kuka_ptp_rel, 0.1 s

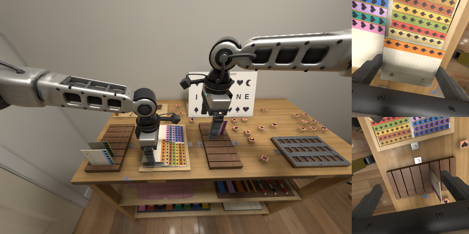R joints 111 36 -104 106 -73 84 -22, 413 -122 158, 0 0 -100, 100 -1 0, 110. L joints 101 26 -110 109 94 -72 -10, 387 71 50, 0 0 -100, -100 1 0, 99. Torso joints 408. Base. Head -2 40. Camera 125 -3 430, 76 -3 -65, -3 -100 0

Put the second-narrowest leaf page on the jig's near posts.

L: PTP_REL {A1 -0.40, A2 0.36, A3 -0.06, A4 0.09, A5 -0.35, A6 0.57, A7 -0.18}
L: GRIP(94.0)
